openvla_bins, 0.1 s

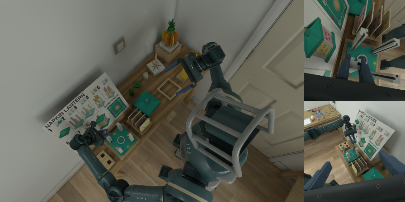R 93 -88 847, -79 49 37, -42 -87 24, 110. L -260 183 1099, 46 -7 88, 74 57 -34, 19. Base. Camera 1247, 1 -39 -92

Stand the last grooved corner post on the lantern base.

128 128 128 128 128 128 255 128 128 129 128 128 128 0 128 128 128
